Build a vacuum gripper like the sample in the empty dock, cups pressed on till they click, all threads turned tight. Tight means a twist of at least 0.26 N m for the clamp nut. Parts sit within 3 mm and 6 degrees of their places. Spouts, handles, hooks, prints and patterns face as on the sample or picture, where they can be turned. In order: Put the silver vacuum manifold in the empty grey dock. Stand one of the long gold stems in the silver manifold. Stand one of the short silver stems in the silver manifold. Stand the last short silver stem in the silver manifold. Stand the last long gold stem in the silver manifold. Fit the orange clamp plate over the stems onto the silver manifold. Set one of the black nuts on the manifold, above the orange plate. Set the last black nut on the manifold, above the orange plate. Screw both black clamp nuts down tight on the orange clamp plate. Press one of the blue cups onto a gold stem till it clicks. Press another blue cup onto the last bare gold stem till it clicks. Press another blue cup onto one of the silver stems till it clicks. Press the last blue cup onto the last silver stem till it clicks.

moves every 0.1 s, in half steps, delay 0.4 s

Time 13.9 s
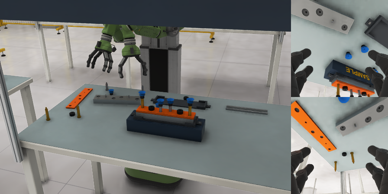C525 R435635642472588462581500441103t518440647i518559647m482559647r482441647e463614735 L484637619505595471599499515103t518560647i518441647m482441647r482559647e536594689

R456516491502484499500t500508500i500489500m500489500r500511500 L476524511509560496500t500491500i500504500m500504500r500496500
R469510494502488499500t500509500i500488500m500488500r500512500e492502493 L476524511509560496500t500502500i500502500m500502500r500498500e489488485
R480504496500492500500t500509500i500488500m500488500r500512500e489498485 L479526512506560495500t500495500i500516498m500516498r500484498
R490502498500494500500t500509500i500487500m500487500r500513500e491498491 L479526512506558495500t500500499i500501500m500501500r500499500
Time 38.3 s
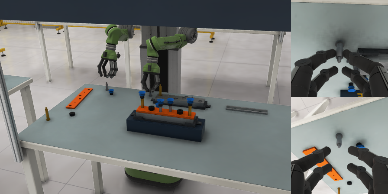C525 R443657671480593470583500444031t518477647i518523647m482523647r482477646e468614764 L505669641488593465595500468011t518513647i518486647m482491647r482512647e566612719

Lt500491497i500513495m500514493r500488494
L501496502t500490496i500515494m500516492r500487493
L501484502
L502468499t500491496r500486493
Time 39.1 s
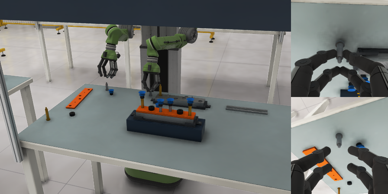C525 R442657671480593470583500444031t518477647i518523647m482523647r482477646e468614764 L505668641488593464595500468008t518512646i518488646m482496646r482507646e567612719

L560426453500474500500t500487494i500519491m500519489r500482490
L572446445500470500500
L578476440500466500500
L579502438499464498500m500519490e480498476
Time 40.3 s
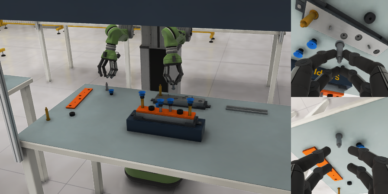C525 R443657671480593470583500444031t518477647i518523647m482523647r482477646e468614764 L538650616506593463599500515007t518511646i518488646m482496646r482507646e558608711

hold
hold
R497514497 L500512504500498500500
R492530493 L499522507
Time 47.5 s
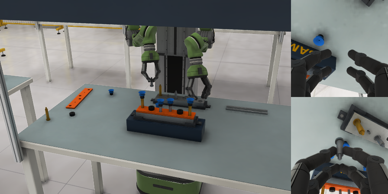C525 R509646620505593465599500513007t518489646i518512646m482505645r482494645e484613712 L564651576507593463598500520029t518523646i518477646m482477647r482523646e584608671

R552486494500480500500e503498477 L552484445497500499500t500497500i500505499m500505499r500495499e490496463
R567486493500474500500e507500468 L569482440t500500501i500499501m500498501r500501501e493496457
R577486496500470500500e511498462 L584478439497500499500
R583492495500468500500 L598478449497500499500
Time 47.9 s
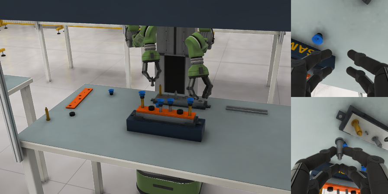C525 R510645620506593465599500516007t518489646i518512646m482505645r482494645e484614710 L565650575507593463598500520026t518521646i518479646m482479646r482521646e583609670

R585500494499468498500 L604482463497500499500t500501500m500499500
R583514495501468497500 L610486481496500500500r500501500
R579526495499468498500 L611486493
R571538496499470498500 L610490509497498497500
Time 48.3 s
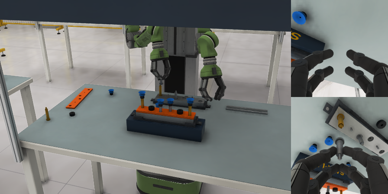C525 R524642619511593466594501533007t518489646i518512646m482505645r482494645e486614704 L580647562507592462598500519024t518520647i518480646m482480647r482520647e581608660

R558544498500476500500 L604492521
R541544499500482500500 L589494525497500497500
R524538500499490498500 L570496523
R510528502 L546498519
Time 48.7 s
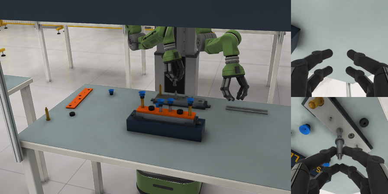C525 R542645617519593470584500555007t518489646i518512646m482505645r482494645e490615695 L603644556507591460598501519025t518521647i518480647m482479647r482521647e584607654

R501516502499498498500 L526498513
R495508504 L512498508
R497502503
hold
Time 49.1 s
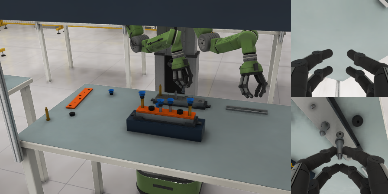C525 R553654616523594473575501566007t518489646i518512646m482505645r482494645e493617692 L623643560508591458598500519025t518521647i518480647m482479647r482521647e588607654

hold
hold
hold
R497498503 L497496503
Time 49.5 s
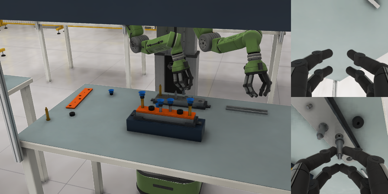C525 R553657616524593473575500566007t518489646i518512646m482505645r482494645e493617693 L627643561508591458598500519025t518521647i518480647m482479647r482521647e588607654

L495496504
R497498503
hold
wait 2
R500510500
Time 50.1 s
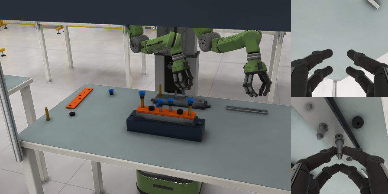C525 R553657616524593473575500566007t518489646i518512646m482505645r482494645e493617693 L626643562508591458598500519025t518521647i518480647m482479647r482521647e588607654

R503522497
R501524497
R498520501
R498516501t500514493i500481492
R499512503
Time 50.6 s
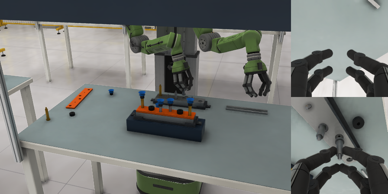C525 R553658616524593473575500566007t518489646i518512646m482505645r482494645e493617693 L626643562508591458598500519025t518521647i518480647m482479647r482521647e588607654

R499506503
hold
hold
Rt500510496i500485494m500487494r500513494
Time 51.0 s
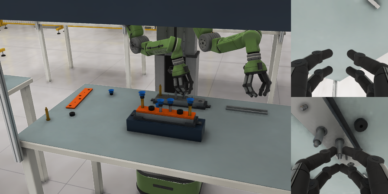C525 R553663616524593473575500566007t518489646i518513646m482505645r482494645e492618693 L626643562508591458598500519025t518521647i518480647m482479647r482521647e588607654

Rt500503498i500495498m500495498r500505498
Rt500499500i500501500m500501500r500499500
Rt500499500m500501500r500499500
Rt500499500i500502500m500502500r500498500
Rt500498500i500502500r500498500
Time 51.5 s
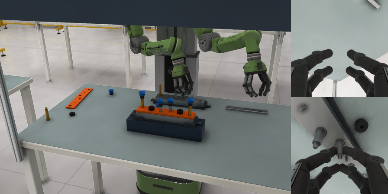C525 R553663616524593473575500566007t518490646i518513647m482505645r482494645e492618693 L626643562508591458598500519025t518521647i518480647m482479647r482521647e588607654

Rt500494500i500506500m500507500r500493500
Rt500489500i500510500m500514500r500486500
Rt500492500i500507500m500514500
hold
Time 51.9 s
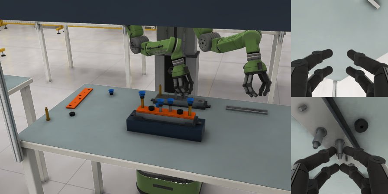C525 R553663616524593473575500566012t518487646i518515647m482507646r482492646e492618693 L626643562508591458598500519025t518521647i518480647m482479647r482521647e588607654

Rm500505501r500496501
hold
R499496503
R494484507
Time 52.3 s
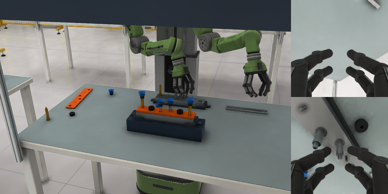C525 R553663616524593473575500566030t518477646i518523647m482520646r482480646e492618693 L626643562508591458598500519025t518521647i518480647m482479647r482521647e588607654

R487468510500502500500
R472456511500504500500
R454452510500508500500
R426456501499518498500
R402468492499526498500
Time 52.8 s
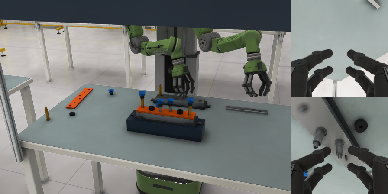C525 R553662616524593473575500566030t518477646i518523647m482523647r482477647e492618693 L626643562508591458598500519025t518521647i518480647m482479647r482521647e588607654

R390480485498528501500
R386486482498530501500
R385492480497532499500
R385494480498532501500
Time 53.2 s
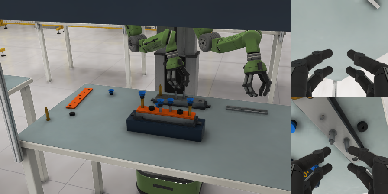C525 R543653617522593471580500561030t518477646i518523647m482523647r482477647e489617697 L626643562508591458598500519025t518521647i518480647m482479647r482521647e588607654

R385496480496532502500
R384496478496532502500
R384498478498532501500
R384498478498532501500
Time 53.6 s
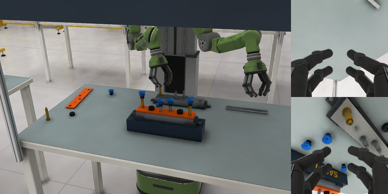C525 R519649613517592466591499542030t518477646i518523647m482523647r482477647e487616704 L626642562508591458598500519025t518521647i518480647m482479647r482521647e588607654

R385498480496532502500
R386498477497532503500
R384500478499532503500
R384498478498532501500
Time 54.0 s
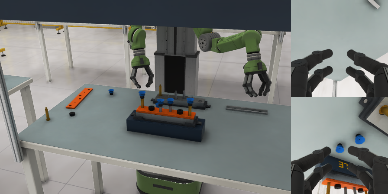C525 R494648608509592461598499520030t518477646i518523647m482523647r482477647e488616705 L626642562508591458598500519025t518521647i518480647m482479647r482521647e588607654

R384498478496532502500
R384500478497532503500
R385500480497532503500
R384500478497532503500
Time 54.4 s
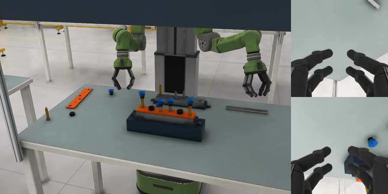C525 R470648603500591459600499498030t518477646i518523647m482523647r482477647e488617699 L626642562508591458598500519025t518521647i518480647m482479647r482521647e588607654

R384500478497532503500
R386500477498532501500
R386502477498532501500
R386502477497532503500
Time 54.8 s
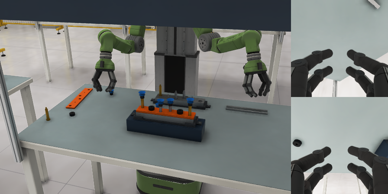C525 R445648598490591459597499475030t518477646i518523647m482523647r482477647e484617689 L626643562508591458598500519025t518521647i518480647m482479647r482521647e588607654

R386502477497532503500
R386502477497532503500
R388504476497530503500
R393506478497528503500
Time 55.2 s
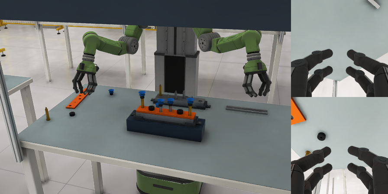C525 R421648593480590461589499453030t518477646i518523647m482523647r482477647e475615678 L626642562508591458598500519025t518521647i518480647m482479647r482521647e588607654

R412508481497524503500
R435508483499518503500
R460510490499512503500
R481510493
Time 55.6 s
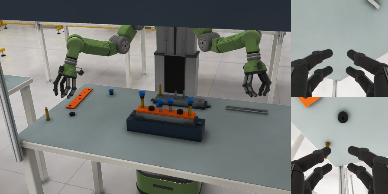C525 R397649588471589465576500435030t518477646i518523647m482523647r482477647e463610668 L626642562508591458598500519025t518521647i518480647m482479647r482521647e588607654

R496508500
R500500500
hold
hold
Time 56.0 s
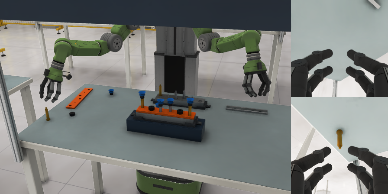C525 R381652584465589469566500425030t518477646i518523647m482523647r482477647e455605661 L626642562508591458598500519025t518521647i518480647m482479647r482521647e588607654

hold
hold
hold
R503498501
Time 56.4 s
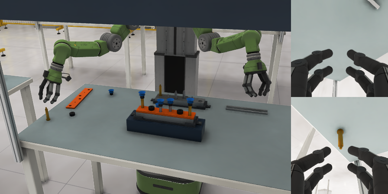C525 R381653584465588469566500425030t518477646i518523647m482523647r482477647e454605661 L626642562508591458598500519025t518521647i518480647m482479647r482521647e588607654

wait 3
R496512495
R491526489
R486540484
R484546483
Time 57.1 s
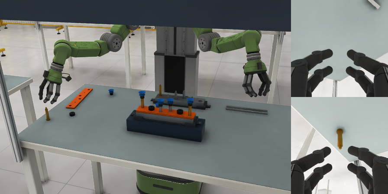C525 R381653584465588469566500425030t518477646i518523647m482523647r482477647e454605661 L626642562508591458598500519025t518521647i518480647m482479647r482521647e588607654

R485540487
R490526493
R497510499
hold
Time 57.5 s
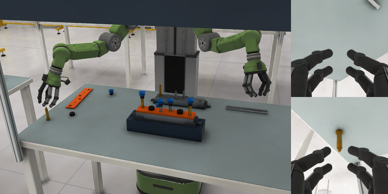C525 R379658581465588469566500425030t518477646i518523647m482523647r482477647e453604658 L626642562508591458598500519025t518521647i518480647m482479647r482521647e588607654

hold
R501498502
Rt500502500i500497500m500496500r500504500
Rt500505500i500495500m500494500r500506500
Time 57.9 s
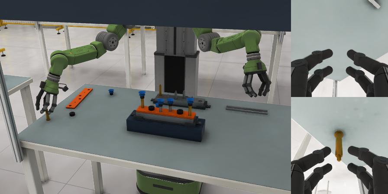C525 R376665579465588469566500425030t518477646i518523647m482523647r482477647e450602656 L626642562508591458598500519025t518521647i518480647m482479647r482521647e588607654

Ri500495500
Rt500505500i500495500m500494500r500506500
Rt500505500i500494500m500494500r500506500
Ri500494500m500494500r500506500
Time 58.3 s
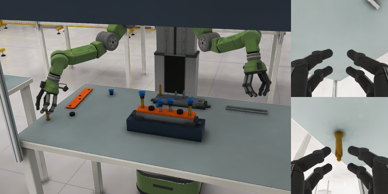C525 R376665579465588469566500425030t518478646i518523647m482523647r482478647e450602656 L626642562508591458598500519025t518521647i518480647m482479647r482521647e588607654

Rt500505501i500494500m500494500r500506500
Rt500505501i500494500m500494500r500506500
Rt500501500i500499500m500494500r500506500
Rt500499499m500494499r500506499
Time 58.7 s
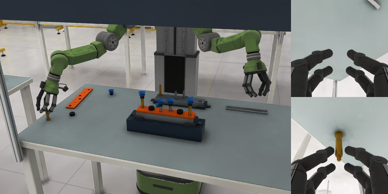C525 R376665579465588469566500425017t518484646i518517647m482515647r482485647e450602656 L626642562508591458598500519025t518521647i518480647m482479647r482521647e588607654

Rt500507497i500490496m500493497r500507497
Rt500513495i500483493m500487493r500513493
R501496502t500517493i500478490m500482489r500518489
R501482502
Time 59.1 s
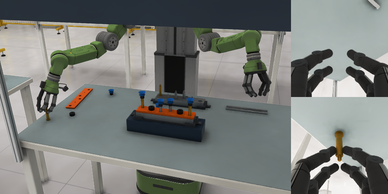C525 R376664579465588469566500425010t518487648i518513648m482509647r482492647e450602656 L626642562508591458598500519025t518521647i518480647m482479647r482521647e588607654

R503466503500498500500m500483491
R520458504500494500500i500478489
R541456508500490500500
R571464511500484500500
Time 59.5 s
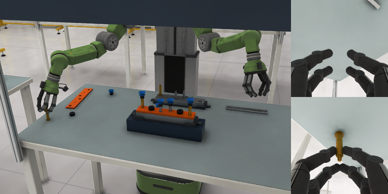C525 R376665579465588469566500425007t518489647i518512647m482506646r482495646e450602656 L626642562508591458598500519025t518521647i518480647m482479647r482521647e588607654

R595470516500480500500
R611478517500476500500
R614484518499474498500
R616490517499472498500
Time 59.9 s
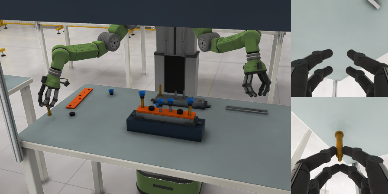C525 R381657580466588468569500427007t518489647i518512647m482505645r482495645e453604658 L626642562509591458598500519025t518521647i518480647m482479647r482521647e588607654

R618490517502472499500
R618492517502472499500
R616492517499472498500
R616494517499472498500
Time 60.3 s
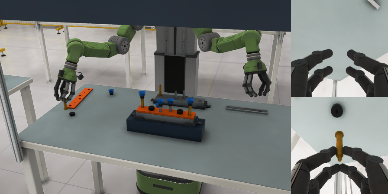C525 R403652583471588462580500440007t518489647i518512647m482506645r482495645e466611668 L626642562508591458598500519025t518521647i518480647m482479647r482521647e588607654

R618494517500472500500
R618494517502472499500
R616494517501472497500
R616494517499472498500
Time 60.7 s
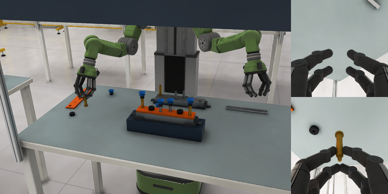C525 R428650586480588457590500457007t518489647i518512647m482506645r482495645e477616678 L626642562508591458598500519025t518521647i518480647m482479647r482521647e588607654

R618496517499472498500
R618496518501472497500
R616496517501472497500
R616496517499472498500
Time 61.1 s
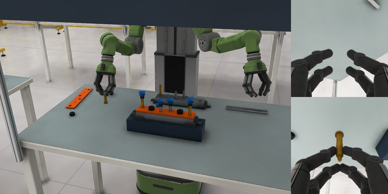C525 R453649589488588455597501476007t518489647i518512647m482506645r482495645e484618687 L626642562508591458598500519025t518521647i518480647m482479647r482521647e588607654

R616496517499472498500
R616498517499472498500
R616498517499472498500
R616498517502472499500
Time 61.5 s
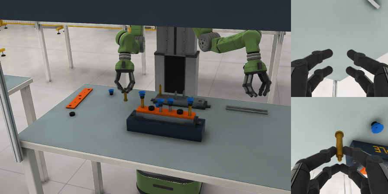C525 R478648593498588453600500496007t518489647i518512647m482506645r482495645e488618694 L626642562508591458598500519025t518521647i518480647m482479647r482521647e588607654

R618496517502472499500
R618496517499472498500
R616498517499470498500
R616500517499470498500
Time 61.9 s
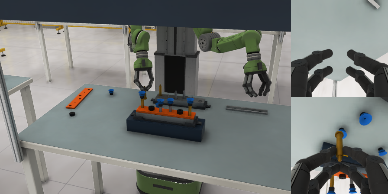C525 R503647596507588453599500516007t518489647i518512647m482506645r482495645e488618697 L626643562508591458598500519025t518521647i518480647m482479647r482521647e588607654

R618500517501472497500
R618500517501472497500
R616500517499472498500
R611502517499474498500
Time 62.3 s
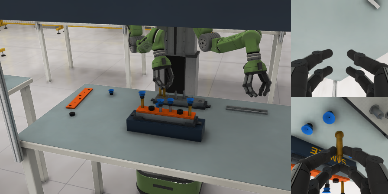C525 R528647599516588456594501535007t518489647i518512647m482506645r482495645e490618694 L626643562508591458598500519025t518521647i518480647m482479647r482521647e588607654

R604504516501474497500
R585508514501478497500
R560512510499486498500
R532514507499492498500
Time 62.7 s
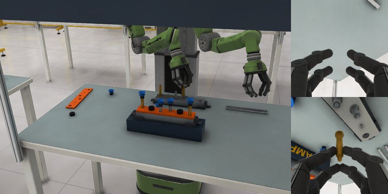C525 R553647603525588460585501553007t518489647i518512647m482506645r482495645e496618687 L626643562508591458598500519025t518521647i518480647m482479647r482521647e588607654

R511514504
R501510502
hold
hold
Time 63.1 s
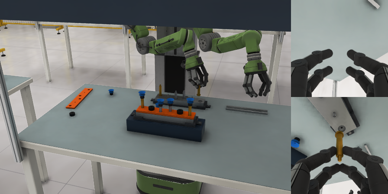C525 R572649605530588464576500565007t518489647i518512647m482506645r482495645e503616682 L626643562508591458598500519025t518521647i518480647m482479647r482521647e588607654

hold
R499498503
hold
R497498503
